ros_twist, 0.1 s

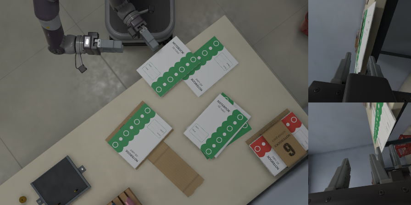R 467 -54 97, 7 100 0, 0 0 -100, 43. L 443 74 9, 80 60 1, 0 1 -100, 38. Base. Camera 812 63 1362, -11 0 -99, 2 100 0

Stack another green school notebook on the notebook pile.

right_twist: {linear: {x: 0.000, y: 0.000, z: 0.000}, angular: {x: 0.00, y: 0.00, z: 0.00}}
right_gripper: {position: 0.043}
left_twist: {linear: {x: 0.051, y: 0.010, z: 0.001}, angular: {x: 0.01, y: 0.00, z: 0.13}}
left_gripper: {position: 0.038}
cmd_vel: {linear: {x: 0.000, y: 0.000}, angular: {z: 0.00}}
